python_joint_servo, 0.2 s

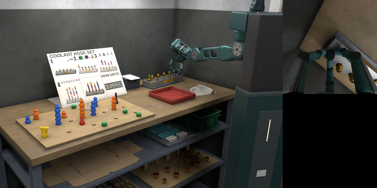R joints -15 70 32 -43 -71 -108, 765 97 64, 28 -2 -96, -61 76 -20, 27, tips 0 -22 152, 19 11 152, -19 11 152. Torso joints 558. Base. Camera -1182 781 548, 93 -20 -31, -21 -98 2
arm.servo_j([-0.265, 1.227, 0.555, -0.759, -1.245, -1.878])
arm.gripper.move(0.027)
arm.move_thumb(0.000, -0.022, 0.152)
arm.move_index(0.019, 0.011, 0.152)
arm.move_middle(-0.019, 0.011, 0.152)
torso.move(0.558)
base.move(0.000, 0.000, 0.000)

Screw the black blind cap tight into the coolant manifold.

arm.servo_j([-0.220, 1.107, 0.823, -0.561, -1.194, -2.196])
arm.gripper.move(0.032)
arm.move_thumb(0.000, -0.025, 0.152)
arm.move_index(0.021, 0.012, 0.151)
arm.move_middle(-0.022, 0.013, 0.152)
